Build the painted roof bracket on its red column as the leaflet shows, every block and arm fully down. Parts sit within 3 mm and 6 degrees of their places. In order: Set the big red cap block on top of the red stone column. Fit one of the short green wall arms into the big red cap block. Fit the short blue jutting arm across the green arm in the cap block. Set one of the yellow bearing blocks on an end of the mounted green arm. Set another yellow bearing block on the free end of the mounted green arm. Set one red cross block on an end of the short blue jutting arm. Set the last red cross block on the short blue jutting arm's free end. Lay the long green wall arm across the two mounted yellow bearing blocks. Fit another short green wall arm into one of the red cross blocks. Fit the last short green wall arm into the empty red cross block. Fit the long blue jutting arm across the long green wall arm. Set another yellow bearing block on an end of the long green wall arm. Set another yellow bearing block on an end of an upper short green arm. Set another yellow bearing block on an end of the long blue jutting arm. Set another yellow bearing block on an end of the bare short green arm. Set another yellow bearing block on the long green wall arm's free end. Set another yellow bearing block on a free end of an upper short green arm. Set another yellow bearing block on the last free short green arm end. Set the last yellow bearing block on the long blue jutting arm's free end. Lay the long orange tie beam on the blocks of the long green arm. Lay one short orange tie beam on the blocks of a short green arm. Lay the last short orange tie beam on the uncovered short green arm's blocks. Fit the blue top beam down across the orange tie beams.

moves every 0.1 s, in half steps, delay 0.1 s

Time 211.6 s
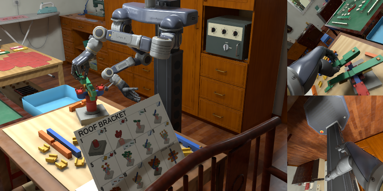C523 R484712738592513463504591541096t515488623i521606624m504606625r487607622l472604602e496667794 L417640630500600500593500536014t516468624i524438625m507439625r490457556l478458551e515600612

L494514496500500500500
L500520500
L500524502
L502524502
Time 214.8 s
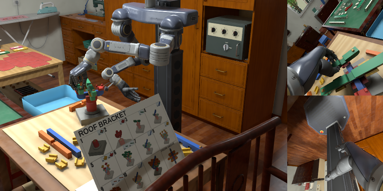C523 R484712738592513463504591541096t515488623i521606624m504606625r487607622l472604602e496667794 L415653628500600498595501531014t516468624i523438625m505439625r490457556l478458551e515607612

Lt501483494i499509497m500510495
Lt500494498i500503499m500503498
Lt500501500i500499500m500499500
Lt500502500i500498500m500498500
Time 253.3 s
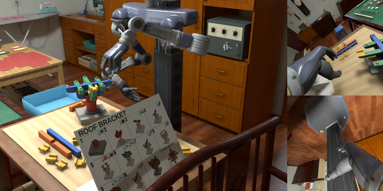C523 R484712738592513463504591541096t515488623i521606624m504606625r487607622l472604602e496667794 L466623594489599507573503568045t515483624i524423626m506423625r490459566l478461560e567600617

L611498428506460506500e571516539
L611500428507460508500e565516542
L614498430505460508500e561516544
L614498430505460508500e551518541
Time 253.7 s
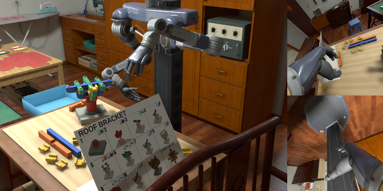C523 R484712737592513463504591541096t515488623i521606624m504606625r487607622l472604602e496667794 L490623578481598508549503587045t515483624i524423626m506423625r490459566l478461560e582604627

L612502430505460508500e543516537
L610514430503460508500e536516536
Re500504500 L608530433501462508500e530524532
L600548439501464508500e526538530
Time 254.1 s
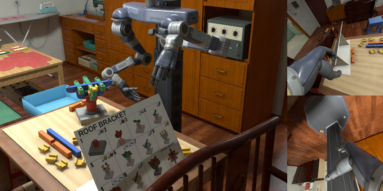C523 R484712738592513463504591541096t515488623i521606624m504606625r487607622l472604602e496667794 L515625562473596504520502598045t515483624i524423626m506423625r490459566l478461560e590608634

L591564446500468506500e520544527
L575580455500472506500e516548525
L562588462498478504500e509552521
L546590471498482502500e503554518
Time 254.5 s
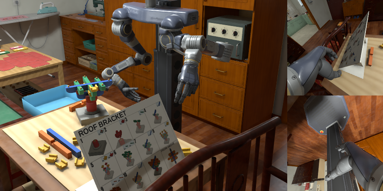C523 R484712738592513463504591541096t515488623i521606624m504606625r487607622l472604602e495667794 L533640550467594498497502600045t515483624i524423626m506423625r490459566l478461560e593618639

L533592482500486502500e501550518
L521592491500492502500e497548514
L510590495e495548514
L504590500e491548513
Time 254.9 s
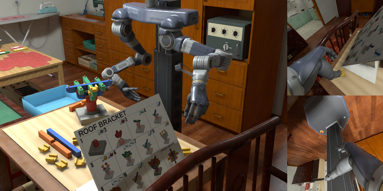C523 R484712738592513463504591541096t515488623i521606624m504606625r487607622l472604602e496667794 L540661546466594495489501599045t515483624i524423626m506423625r490459566l478461560e592629643

L500588502e491546515
L500576502e491536511
L500560502
L500540502
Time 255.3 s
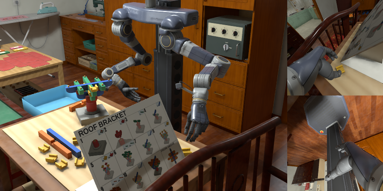C523 R484712738592513463504591541096t515488623i521606624m504606625r487607622l472604602e496667794 L540679545466594495489502599045t515483624i524423626m506423625r490459566l478461560e590638645

L498524504
L498510502
hold
L500498502
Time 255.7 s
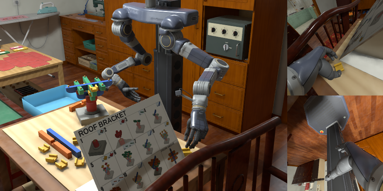C523 R484712738592513463504591541096t515488623i521606624m504606625r487607622l472604602e496667794 L540684545466594495489502599045t515483624i524423626m506423625r490459566l478461560e589640645

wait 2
L500506502500498500500
L500516502
L498526502
L498532502
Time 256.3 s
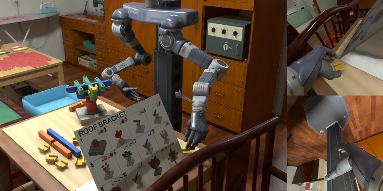C523 R484712738592513463504591541096t515488623i521606624m504606625r487607622l472604602e496667794 L540687545466594495488502599045t515483624i524423626m506423625r490459566l478461560e589641646

L498532502
L500528502
L500520502e498504502
L500514502
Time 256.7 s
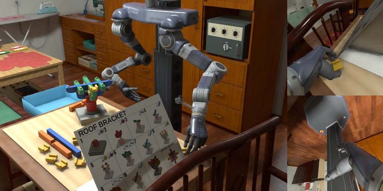C523 R484712738592513463504591541096t515488623i521606624m504606625r487607622l472604602e496667794 L540694545466594495489502599045t515483624i524423626m506423625r490459566l478461560e587644646

L500508502
hold
L500500502
hold
